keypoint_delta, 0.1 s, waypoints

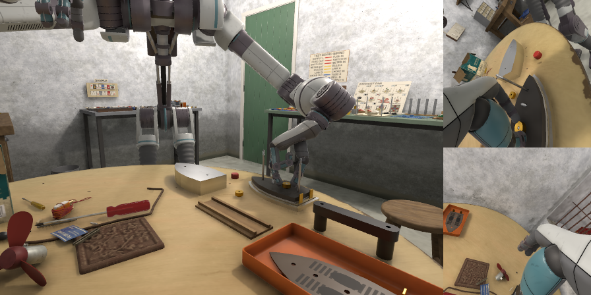R -310 -132 563, 0 100 0, 25 0 -97, 119, tips 21 -14 152, 30 130 154, 6 130 155. L 182 238 685, -7 94 -34, 97 -1 -22, 7, tips 22 -39 152, 24 -78 154, 9 -56 79. Base. Camera 291, 0 21 98, 100 0 0

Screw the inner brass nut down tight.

R499499500502501499501501499i500500500m500500500 L510500493470500506487499513t499499500i500501500m500500500 B500500500
